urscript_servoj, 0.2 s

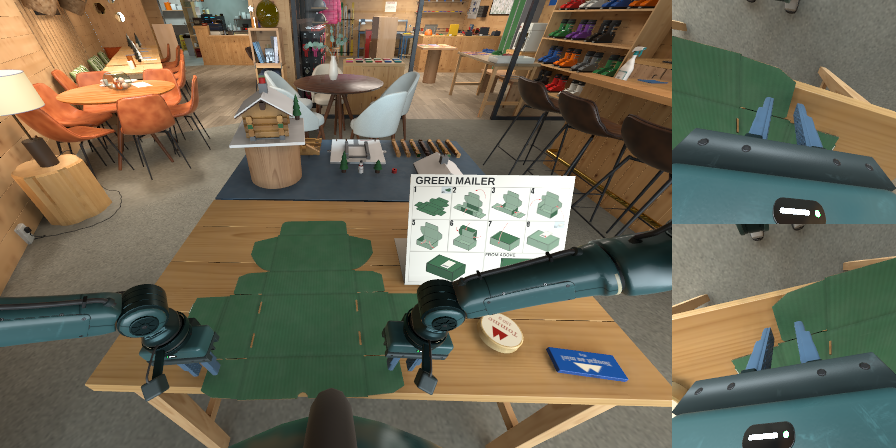R joints 87 40 -125 117 70 -52 83, 346 -137 34, 0 13 -99, 0 99 13, 30. L joints 84 64 -121 117 74 -53 57, 344 261 30, -1 -14 -99, 0 99 -14, 30. Torso joints 449. Base. Head -1 39. Camera 115 -1 588, 78 -1 -63, -2 -100 0
servoj([1.5206, 0.6953, -2.1754, 2.0411, 1.2245, -0.9027, 1.4514]) # right
rq_move(185) # right
servoj([1.4595, 1.1098, -2.1142, 2.0364, 1.2886, -0.9181, 0.9897]) # left
rq_move(185) # left
set_torso([0.449])
set_base([0.000, 0.000, 0.0000])
set_head([-0.0158, 0.6805])

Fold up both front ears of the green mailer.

servoj([1.4946, 0.6851, -2.1783, 2.0185, 1.2035, -0.8891, 1.4541]) # right
servoj([1.4333, 1.0956, -2.1173, 2.0127, 1.2722, -0.8940, 0.9921]) # left
set_base([0.000, 0.000, -0.0001])
